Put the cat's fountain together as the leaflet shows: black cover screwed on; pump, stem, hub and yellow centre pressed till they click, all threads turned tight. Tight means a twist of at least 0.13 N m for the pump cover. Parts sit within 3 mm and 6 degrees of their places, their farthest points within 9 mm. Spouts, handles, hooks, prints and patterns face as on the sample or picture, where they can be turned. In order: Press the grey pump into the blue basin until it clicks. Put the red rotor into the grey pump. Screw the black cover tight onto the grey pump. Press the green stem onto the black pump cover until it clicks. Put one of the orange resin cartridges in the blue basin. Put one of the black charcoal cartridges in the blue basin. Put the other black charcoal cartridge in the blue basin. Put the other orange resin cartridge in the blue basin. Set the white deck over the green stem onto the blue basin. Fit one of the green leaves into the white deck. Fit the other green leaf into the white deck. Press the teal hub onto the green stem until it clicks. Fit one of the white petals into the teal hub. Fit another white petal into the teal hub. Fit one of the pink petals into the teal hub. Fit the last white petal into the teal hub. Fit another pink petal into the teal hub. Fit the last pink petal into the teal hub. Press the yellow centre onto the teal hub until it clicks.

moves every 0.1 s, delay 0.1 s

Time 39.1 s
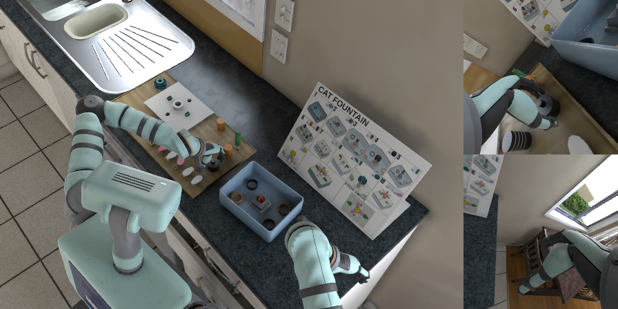C554 R559749348500600500600500493081t513490603i518589604m503590605e542727278 L482812471500600500425500434048t513492605i520431605m506430606e394752475

Lt500496500i500505500m500506500
Lt500496500i500505500m500506500
L499499499t500496500i500505500m500506500
Lt500501500i500505500m500501500
Lt500499500i499500500m500502499
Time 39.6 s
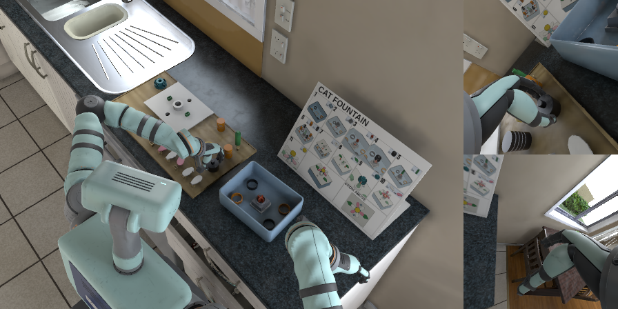C554 R559749348500600500600500493081t513490603i518589604m503590605e542727278 L482812470500600500425500434037t513487605i520438605m506438606e394752475

Lt500490498i499502499m499505498
Lt501482497i499506499m499508498
Lt501484497
Li500507499m500509498
hold
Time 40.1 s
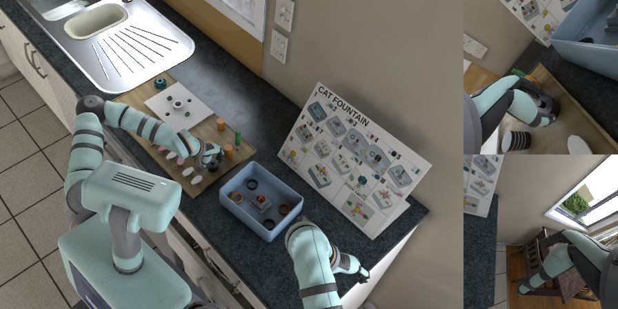C554 R559749348500600500600500493081t513490603i518589604m503590605e542727278 L482812470500600500425500434034t513486604i520439605m505439606e394752475

hold
hold
L499492500
L500484499e500490499
L501475497500499500500e502484498
L503469496500498500500
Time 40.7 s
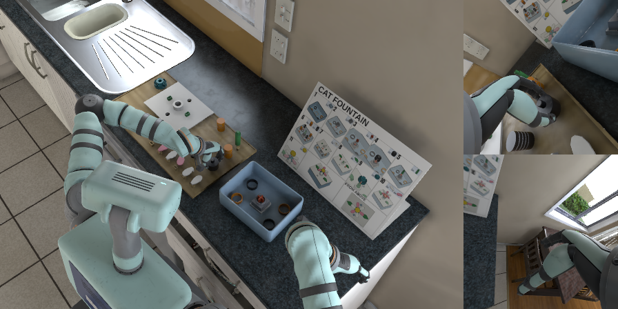C554 R559749348500600500600500493081t513490603i518589604m503590605e542727278 L482809471500600500425500434034t513486604i520439605m505439606e394750475

L506469492500497500500
L511472488500495500500
L516476484500492499500
L521480479501490499500
L527486473501488500500t500484497i499507498m500509497
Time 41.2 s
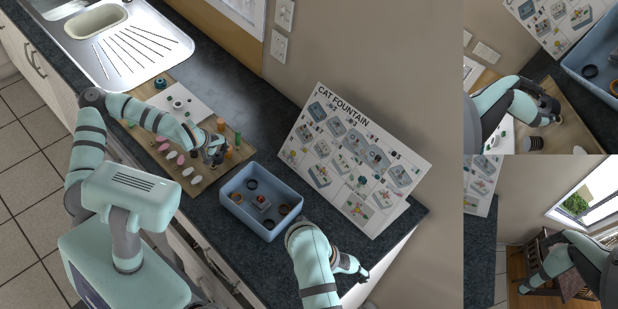C554 R559749348500600500600500493081t513490603i518589604m503590605e542727278 L488794465501600500431500427034t513486604i520439605m505439606e401741474

L532492468500486499500t500483497i499508498
L535497465500484499500t500481496i499509498m500510496
L536500464501483499500t501479495m499511496
L536502464501483498500
L534504466501484498500
